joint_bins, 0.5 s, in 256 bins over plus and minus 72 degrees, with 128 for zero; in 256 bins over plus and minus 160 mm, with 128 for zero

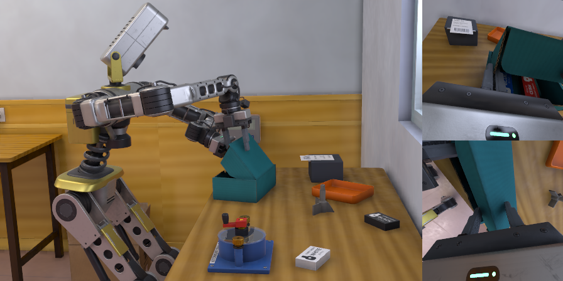R joints 101 21 -91 88 91 -90 -18, 496 -60 155, 16 -1 -99, 98 -10 16, 51. L joints 58 34 -82 125 -6 -85 81, 492 63 103, 93 -10 -36, -11 -99 -1, 2. Torso joints 318. Base. Camera 967 -1810 543, -30 93 -20, 95 30 -4

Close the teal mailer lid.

129 131 126 137 119 132 136 97 128 128 128 128 128 128 128 0 128 128 128 128
